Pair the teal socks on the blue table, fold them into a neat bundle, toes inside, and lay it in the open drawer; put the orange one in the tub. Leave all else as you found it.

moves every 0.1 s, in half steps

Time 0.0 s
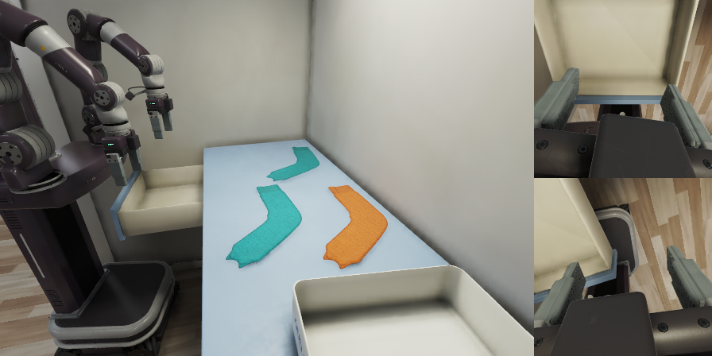C526 R399584426500600500502500400094e348477420 L406567486500600500503500400094e349477507

R499498501 L499498501
R500496500 L500496500
R500488500e500490500 L500488500e500490500
R499476501e500476500 L497478500e500476500
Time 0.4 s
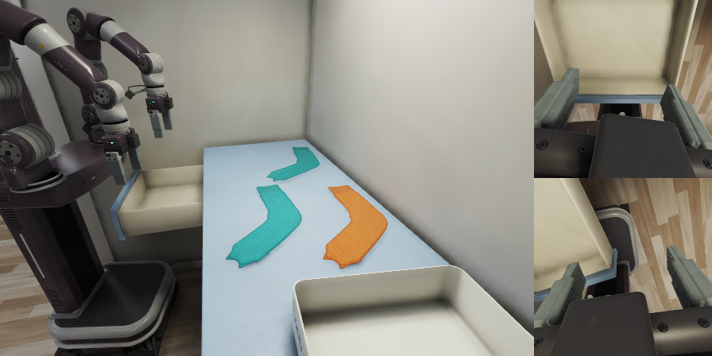C526 R399582426500600500502500400094e348477420 L406566486500600500503500400094e349476507

R499466501e501466501 L497466500e500466500
R497460500e500462500 L499458501e500462500
R499450499e494458500 L500450500e496458501
R500448500e493458498 L499448499e497454500
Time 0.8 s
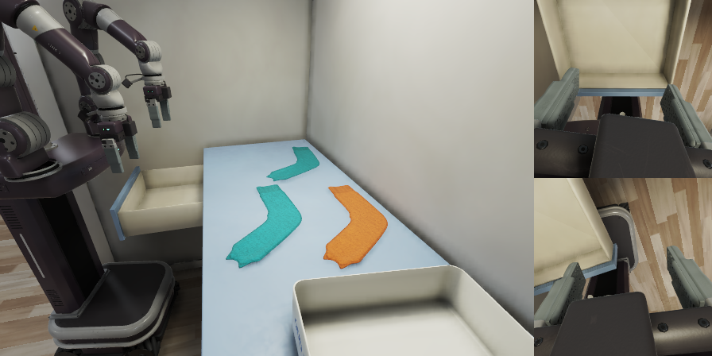C526 R399573426500600500502500400094e347468420 L406557486500600500503500400094e348468508

R499450501e497456500 L497450500e499454501
R497456500e501454501 L499456501e500456500
R497458500e503456500 L499460501e501458499
R500458500e500458500 L500458500e500458500
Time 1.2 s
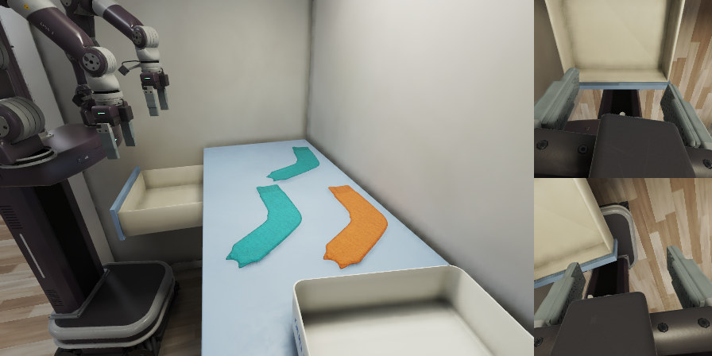C526 R399562426500600500502500400094e347459420 L406546486500600500503500400094e348458508

R500456500e500458500 L500456500e500458500
R499456501e500458500 L497456500e500458500
R499456501e500458500 L497456500e500456500
R499456501e500456500 L499456501e500458500
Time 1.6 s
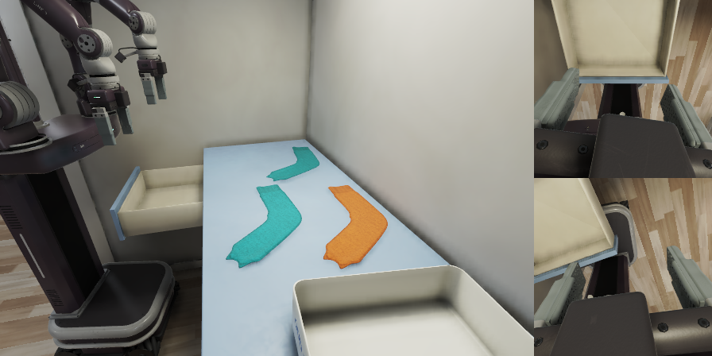C526 R399553426500600500502500400094e347449420 L406536486500600500503500400094e348448508

R497458500e503456500 L499458501e500458500
R499460499e503458500 L500458500e500460500
R500456500e500460500 L500456500e500458500
R499454501e500458500 L497456500e500456500
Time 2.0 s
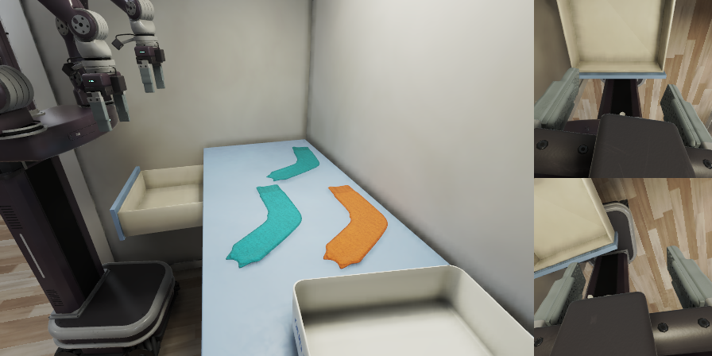C526 R399543426500600500502500400094e347440420 L406527486500600500503500400094e348439508

R499456501e500456500 L497456500e500458500
R499456501e500456500 L499456501e500458500
R500458500e500458500 L499458501e500460500
R499464499e504460501 L499464501e501462499
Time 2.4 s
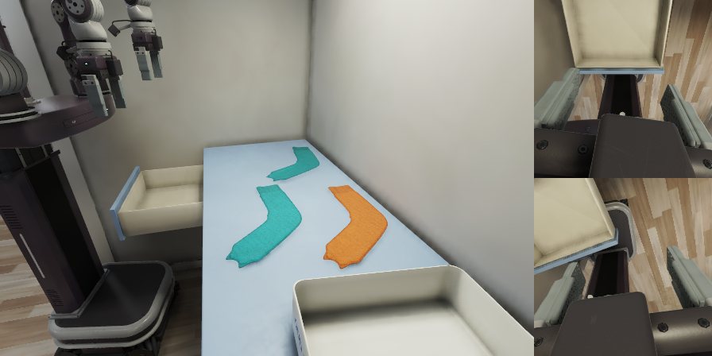C526 R399534426500600500502500400094e347431420 L406518486500600500503500400094e348430508

R497474500e510462502 L499474499e504464499
R499484501e507476502 L500484500e504478499
hold
hold
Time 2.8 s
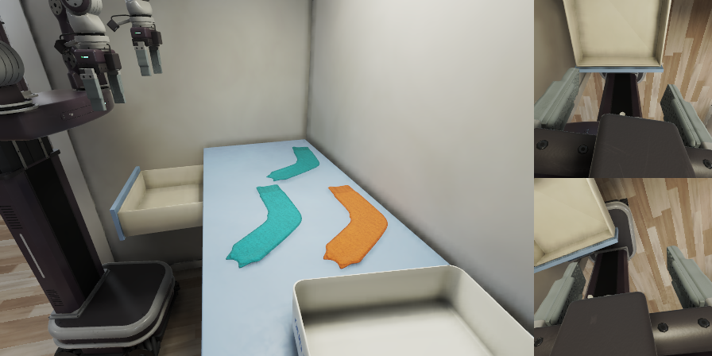C526 R399532426500600500502500400094e349425420 L406516486500600500503500400094e349425507

L497496500
hold
hold
B501499500
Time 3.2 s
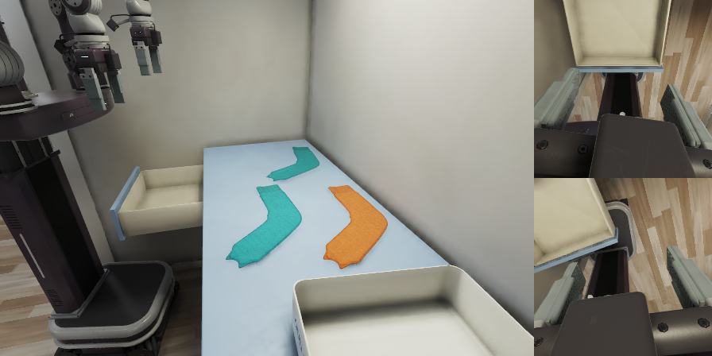C526 R399532426500600500502500400094e348425420 L406515486500600500503500400094e349425507

B505494501
B511487502
B517480502
B524473503
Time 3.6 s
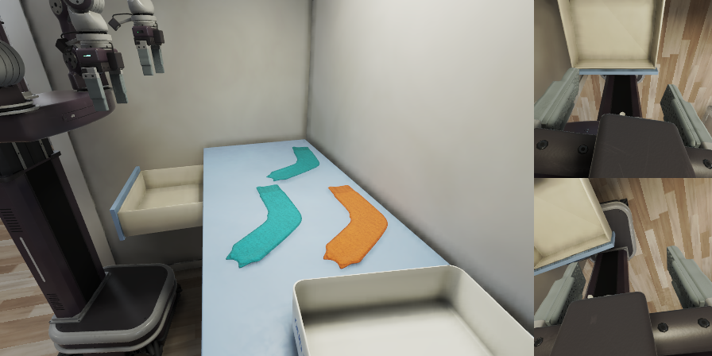C526 R402531422500600499503499400094e353425415 L409515483500600500503500400094e353425503

B529466504
B534461505
B538457505
B541453505
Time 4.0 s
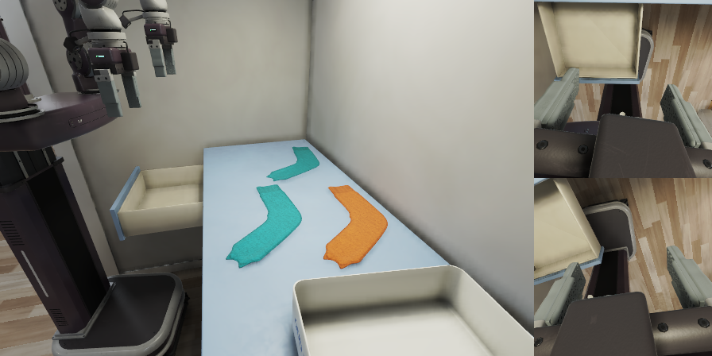C526 R419531407500600500504500400094e369425400 L425515467500600500505500400094e368425487

B543451506
B544449506
B544449506
B543450506
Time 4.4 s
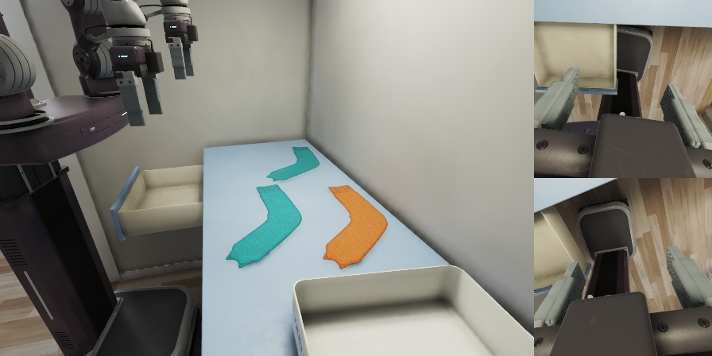C526 R442532384500600500506500400094e389425379 L447515444500600500507500400094e387425466

B542452506
B539455506
B535460505
B531465504
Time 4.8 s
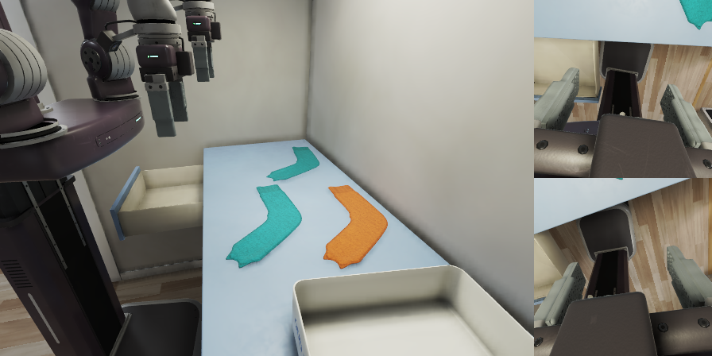C526 R461532367500600500508500400094e409425361 L465515428499600500509500400094e405425448

B526470503
B520477503
B514484502
B507492501
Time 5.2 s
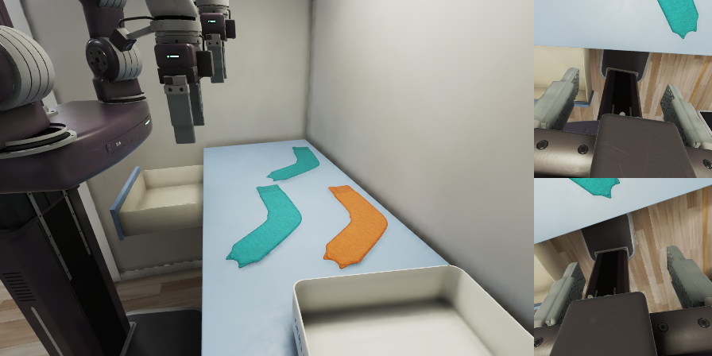C526 R470532359500600500509500400094e419425351 L473515420500600500509500400094e414425438

B506498500
B514502500
B529504500
B543505500
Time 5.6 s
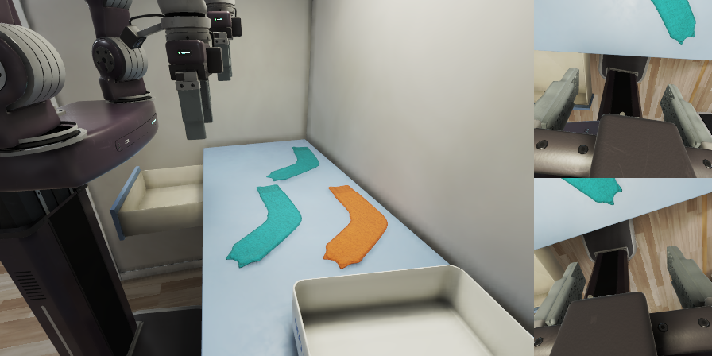C526 R476531362501600500509500400094e426425352 L479514422501600500509500400094e421425439

B551506499
B554506499
B550506500
B541505500
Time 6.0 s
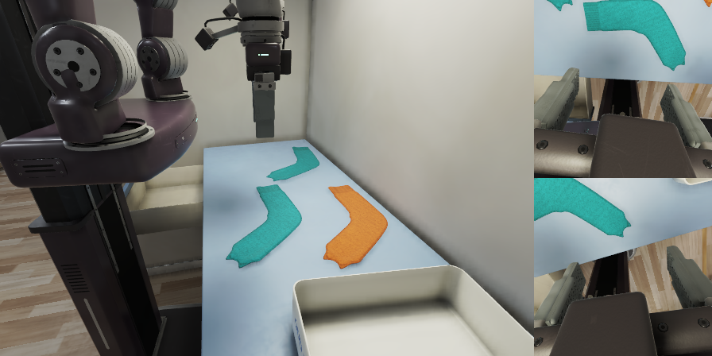C526 R500532366499600500509500400094e448425356 L503516426499600500509500400094e443425444

B527503500
B512501500
hold
hold
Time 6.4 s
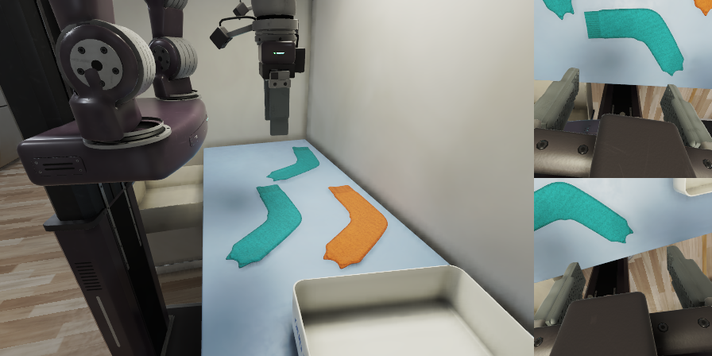C526 R505531367500600500509500400094e454425358 L508515427500600500509500400094e450425445

hold
hold
hold
hold
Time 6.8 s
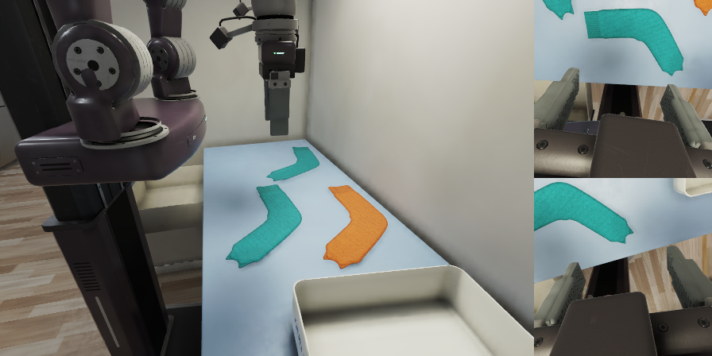C526 R505532367500600500509500400094e455425358 L509515427500600500509500400094e450425445

hold
hold
hold
R498508518500504500500 L504510521500500497500
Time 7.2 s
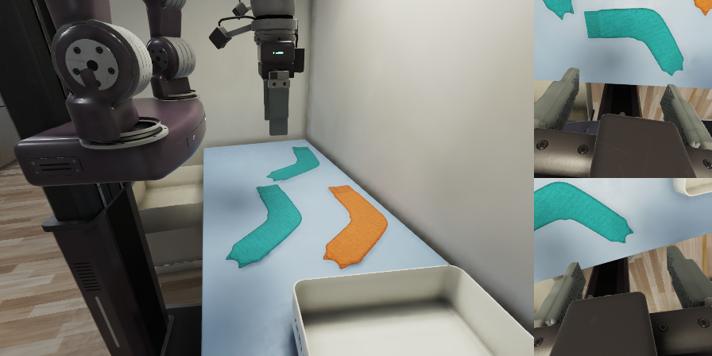C526 R505531367500600500509500400094e455425358 L508515427500600500509500400094e450425445

R501520538500510500494 L512526547499500496492
R503532561499516501500 L519540571499500493500
R503540578499520501496 L523550589500500492495
R502544585500522500500 L524556599502500490500
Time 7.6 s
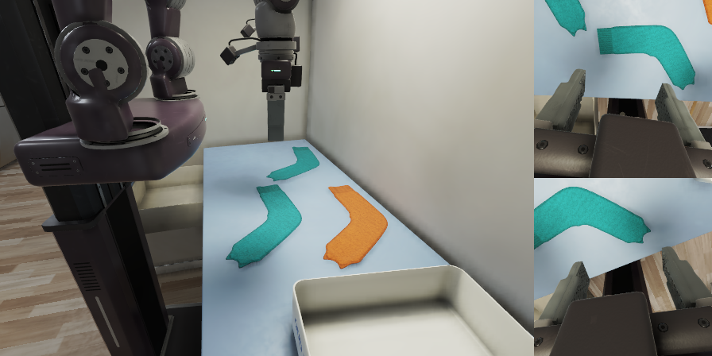C526 R506540381499600498495498400084e463428363 L513525444505600499509498400081e454426448

R502544585503522500496 L526556601503500489496
R502544585503520500500 L526554598506500489500
R500546583501522499496 L526556598507500490495
R500546583503522497500 L524556599507498490500
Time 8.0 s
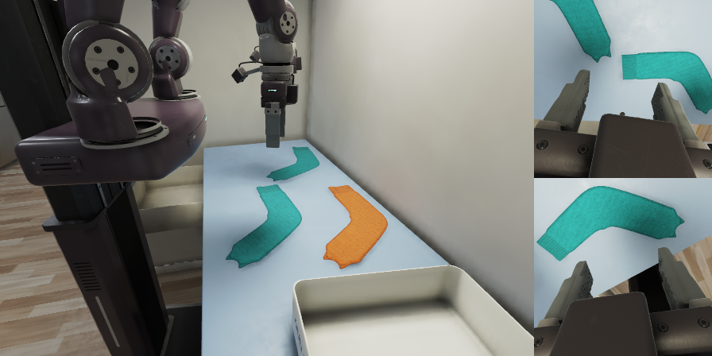C526 R506550400499600498479498402076e472434375 L519538466512599501509500400072e464430454

R502544585504522496496 L524556599509498489495
R502544585504522499500 L524556599510500490500
R500546583506522500496 L524556596510500493495
R502546582508520503500 L524556596507498493500
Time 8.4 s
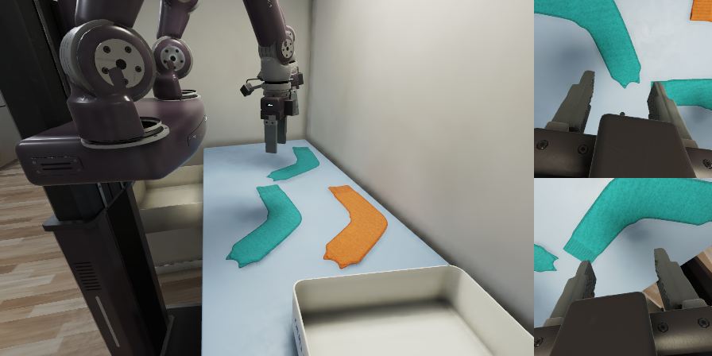C526 R507560418499600500463500407068e478443389 L524551487517598506510504401062e475437465

R502546582511520506496 L524556596506500492495
R500544583514522509500 L524556596504500490500
R500544583515522513496 L524558596500500489495
R502546582514520514500 L524558596497500486500
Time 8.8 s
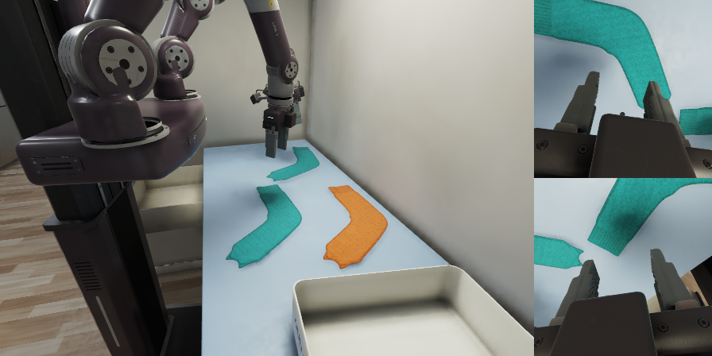C526 R507571436492599509449504414060e484454399 L530564508524597505510503401052e482449479

R502548582513520513496 L524558596496500484495
R500548581510520510500 L523560595497500486500
R500546581507520507497 L524560594499500487495
R502548579504522507500 L526560592502500487500
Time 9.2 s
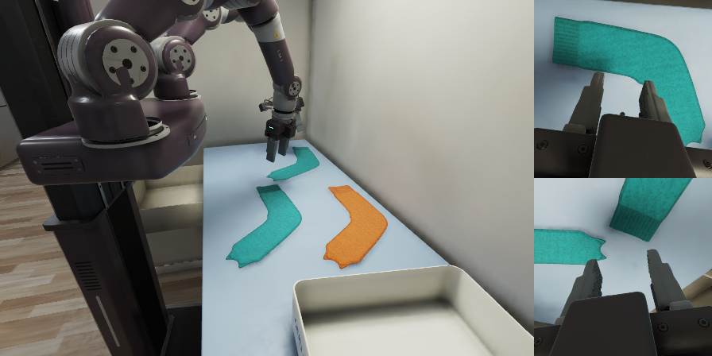C526 R508582454487598515436503423053e488468409 L535578529533595502510499400042e485466495

R502550579504522507496 L526560592503500489496
R502552579506520506500 L524562591503500489500
R503550575504518504500 L523562587503500489497
R502544562503516506500 L519556574502500490500
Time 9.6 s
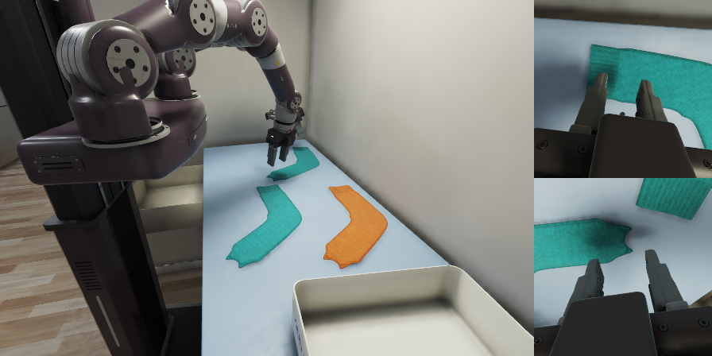C526 R508594470485597518425500433049e488486418 L540592548539592503509499400035e485488507

R501536547503514503497 L515544555503500492500
R500526531504508501500 L509532535
R500516517503504500500 L507520521
R500508506 L501508510
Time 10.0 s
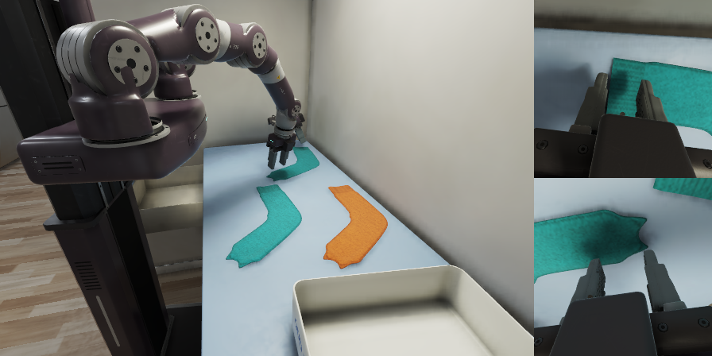C526 R508600476484597520422500438046e488497421 L542599556541591503509500400035e485502511

hold
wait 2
R499498499
hold
L499496496
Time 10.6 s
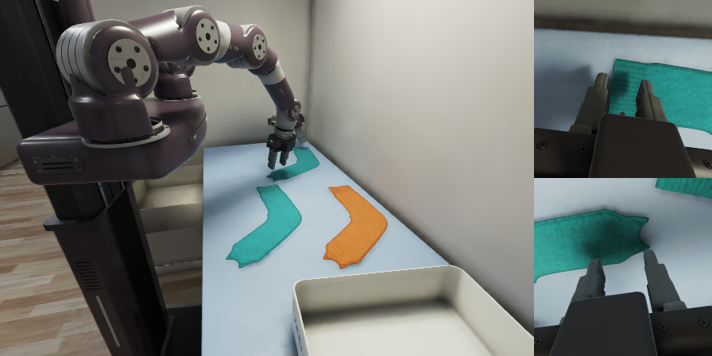C526 R509600477484597520422500438046e488497421 L542599556542591504509500400035e485503511

L497494494
hold
hold
hold
R494514494494502497500 L494512500
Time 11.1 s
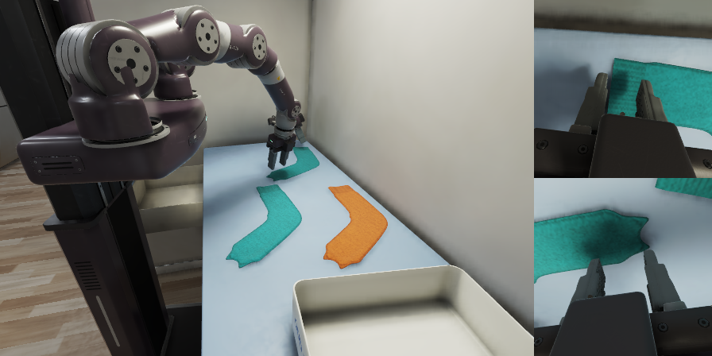C526 R509600477484597520422500438046e488497421 L542599556542591504509500400035e485502511

R490532493489502491500 L491528503
R490540493492500491500 L491536503
R493538496494500494500 L493534501
R496534496 L496530499501498499500
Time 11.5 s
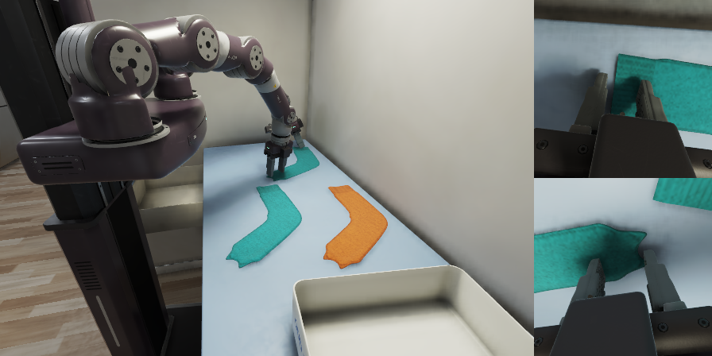C526 R507608476489598514421500438046e486504423 L541606557542591504509500400035e484510511

R499524496 L497522497
R499512499 L496518496500500500500
hold
hold
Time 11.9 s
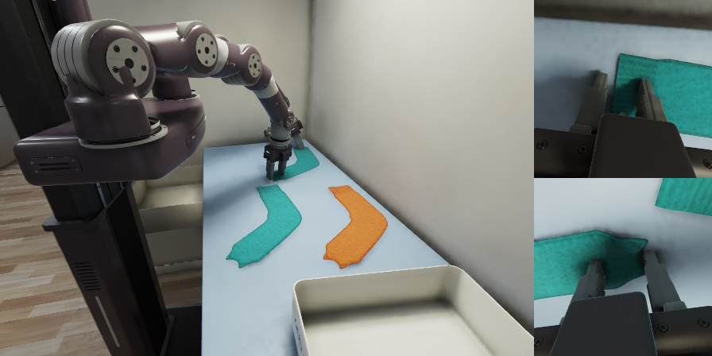C526 R507610476490598514421501438046e485507423 L541607557543590504510500400035e484513511

R504506501499500501490 L497510489500500503488
R510504504499500501490 L497504486500500503476
R511504506499500504490 L500502483
R511502506500500503490 L500502486501500501494
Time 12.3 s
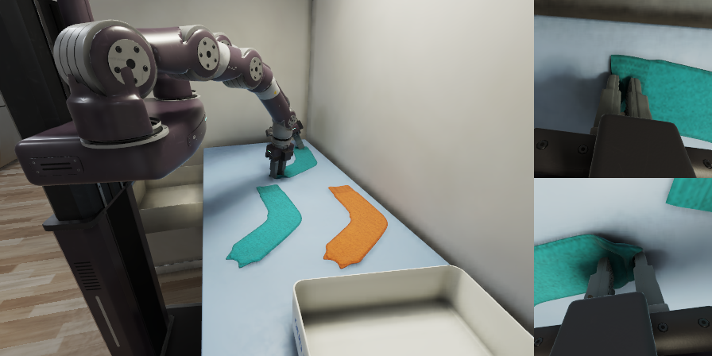C526 R509610477490599514421500438026e486510423 L541607555542591504510500400011e484510511

R510504504500500500490 L499502482500500500495
R510504504500500500490 L497502483500500500495
R504502501499500501492
R500502500500500500492 L499500493
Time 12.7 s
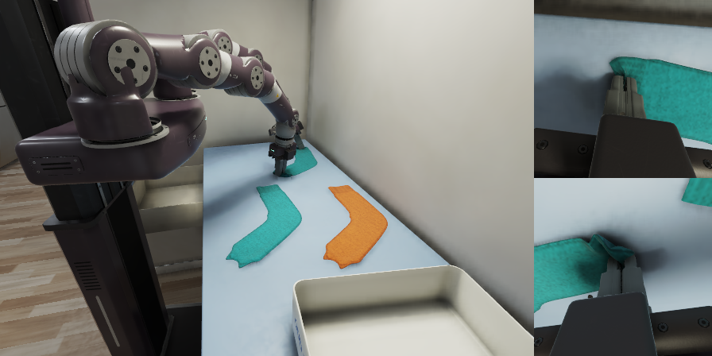C526 R511610479490599514421500438006e486514422 L541607553542590504510500401002e485508510

R497502497
R496500496501500501495
hold
hold
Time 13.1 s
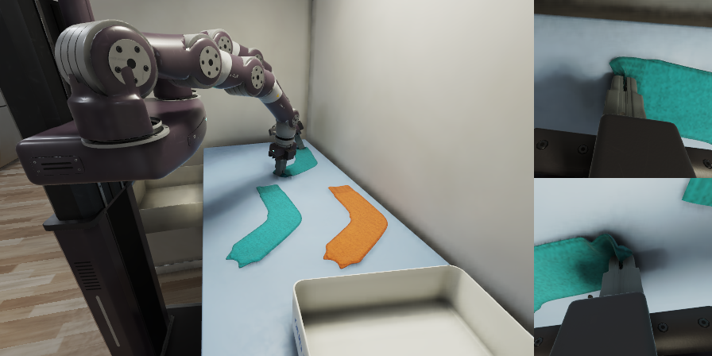C526 R511610479489598514421500438003e486513422 L541607553542591504510500400002e485508510

R497478497 L497480494
R497448497 L497456494
R499414499 L497424494
R497392497 L496404490
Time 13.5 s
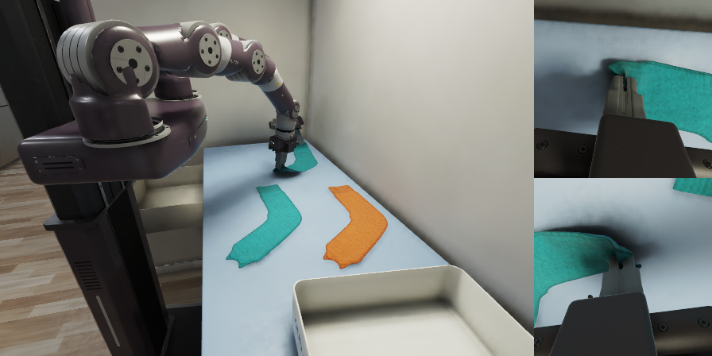C526 R512600479489598514421501438002e487502423 L541599553542590504510500401002e485499509

R497384491497498500500 L495392486
R497390480 L493396476500500503500
R496416445497496497500 L487420443498498507500
R494448408497496497500 L481446409496496510500
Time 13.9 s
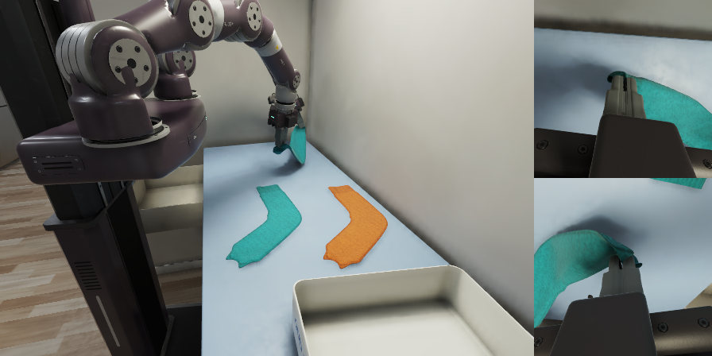C526 R511578474491599513422501437002e486480419 L540578547541591505511500401002e483478504

R494470388496494496500 L479468389496496513500
R493480381494494494500 L477480385496496515500
R495488380494494494500e498464472 L477488385496494515500e516446448
R494494383494494494500 L476490387497494514500
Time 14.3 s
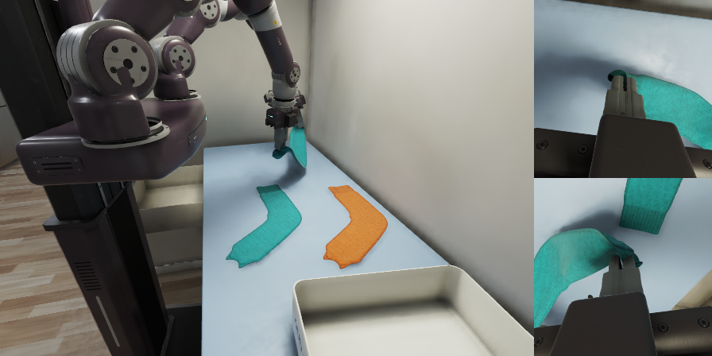C526 R510574450494599511425502434002e485463407 L535573523531595504515499401002e485464492

R493496381494494491500 L476494387498494516500
R493496378492494489500 L476496384501494516500
R496498378489494489500 L476498384501494516500
R495500380489494491500 L477498385498494513500
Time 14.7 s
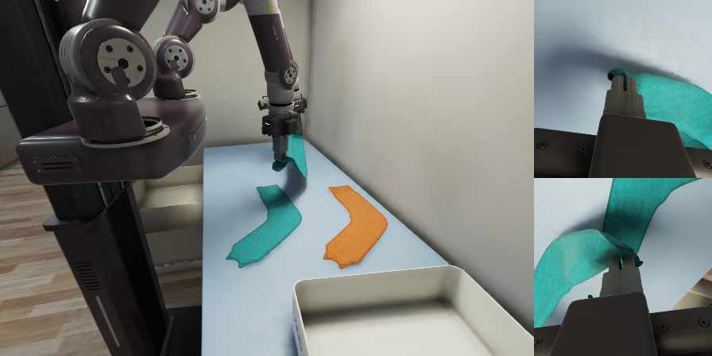C526 R510573425501600506428505431002e484454396 L531573499520598506520502402002e489455478

R493502381492494494500 L477500385496492513500
R493504381494494497500 L475500385494492511500
R492506380497494497500 L473502384493494513500
R490508381497494497500 L472506385493494513500
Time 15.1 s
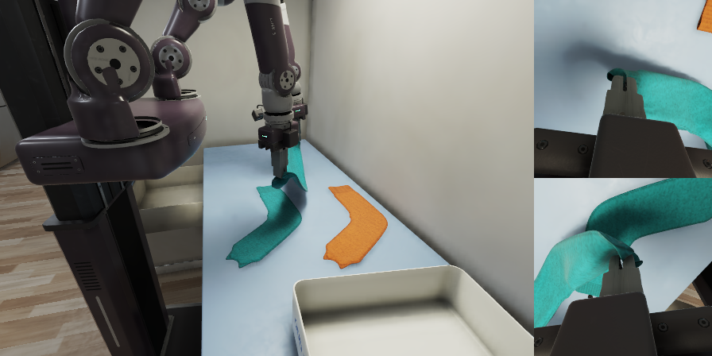C526 R508574399503600503431504427002e486449384 L526573474511599504525501403002e492452464

R487512381497492497500e530492442 L468510386493494513500e506500463
R485516384497494497500 L467514392494494511500
R480520405497496497500 L467520409497496511500
R480524428499496499500 L470522432497496508500
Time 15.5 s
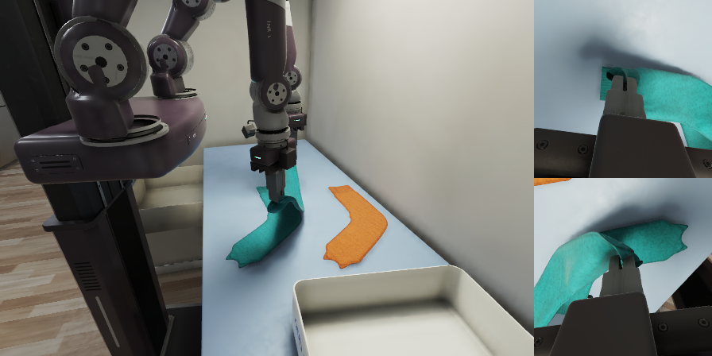C526 R505577376505600502435505424002e492450372 L520576452503600501528500404002e494453450

R484520457499496499500 L472522460497496506500
R483518480 L478520483
L487510496
R496502499 L494502500
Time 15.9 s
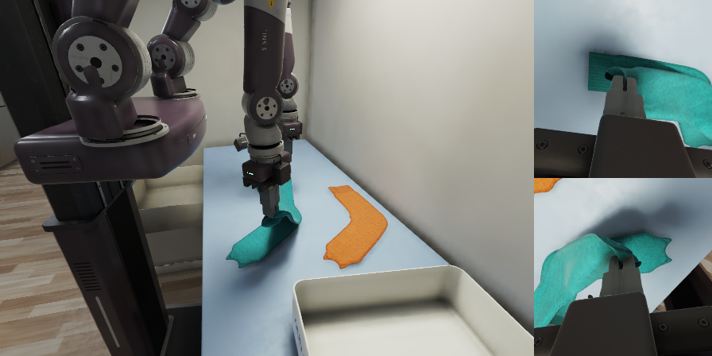C526 R502581370505600502436505423002e494453369 L516580447500600500530500404002e496456447

hold
hold
hold
hold
